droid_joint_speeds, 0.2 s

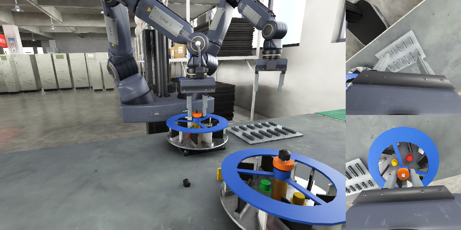R joints -18 46 24 103 -42 55 -99, 390 24 118, 0 -1 -100, -23 -97 0, 39. L joints 25 5 2 117 -24 52 -47, 332 367 171, 0 0 -100, 62 78 0, 77. Torso joints 525. Base. Camera 975 -228 296, -92 26 -28, 28 96 -3

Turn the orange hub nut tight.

[0.29, 0.10, 0.41, 0.00, -0.31, 0.19, -1.78, 0.65, 0.00, 0.00, 0.00, 0.00, 0.00, 0.00, 0.00, 0.30, 0.000, 0.000, 0.000, 0.00]
